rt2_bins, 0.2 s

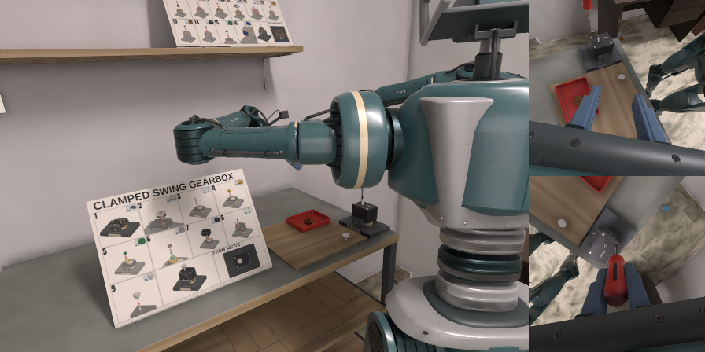R 508 75 228, -2 -1 -100, 100 -9 -2, 22. L 409 304 262, 1 -70 -71, -100 -1 -1, 42. Base. Camera -549 346 530, 95 6 -30, 5 -100 -6

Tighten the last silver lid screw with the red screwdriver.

0 127 128 127 128 128 128 255 128 128 128 128 128 128 157 128 128 128
